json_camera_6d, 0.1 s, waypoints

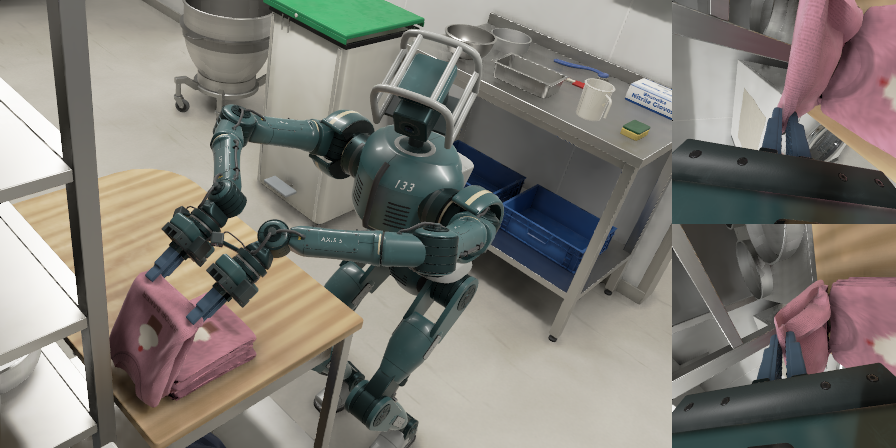R -350 102 1325, -63 73 -26, 27 52 81, 7. L -257 173 1258, -69 70 -21, 24 48 84, 7. Base. Camera 1892, 14 -80 -58
{"right": {"position": [-0.350, 0.102, 1.325], "rotation": [-0.727, -0.441, 0.527, 0.268, 0.524, 0.808], "gripper": 0.007}, "left": {"position": [-0.257, 0.173, 1.258], "rotation": [-0.689, -0.529, 0.496, 0.236, 0.483, 0.843], "gripper": 0.007}, "base": [0.000, 0.000, 0.000]}

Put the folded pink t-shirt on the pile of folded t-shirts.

{"right": {"position": [-0.334, 0.108, 1.353], "rotation": [-0.725, -0.442, 0.528, 0.297, 0.491, 0.819], "gripper": 0.004}, "left": {"position": [-0.240, 0.181, 1.286], "rotation": [-0.693, -0.527, 0.492, 0.264, 0.450, 0.853], "gripper": 0.005}, "base": [0.000, -0.001, 0.000]}
